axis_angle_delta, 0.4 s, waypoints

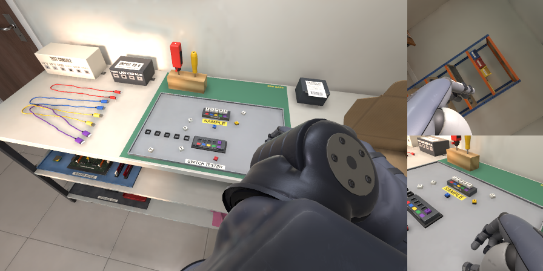R 163 -526 912, 34 41 -85, 75 -66 -1, 11, tips 15 28 125, 15 65 125, 7 44 74, -9 41 65, -22 39 59. L 580 297 1396, 96 -24 13, -24 -97 -3, 96, tips 15 12 123, 21 -106 124, 4 -106 125, -13 -107 122, -28 -104 102. Base. Head -52 50. Camera 97 -60 1480, 39 -50 -77, -79 -61 0

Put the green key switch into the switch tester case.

right position: -4.6 -1.5 -2.1; rotation: -0.07 -0.07 1.00 5.4; thumb: 0.1 0.0 0.0; index: 0.0 0.1 0.1; middle: 0.0 0.0 0.0; ring: 0.0 0.0 0.0; little: 0.0 0.0 0.0
left position: 0.1 0.0 0.0
base: 0.0 0.0 0.0
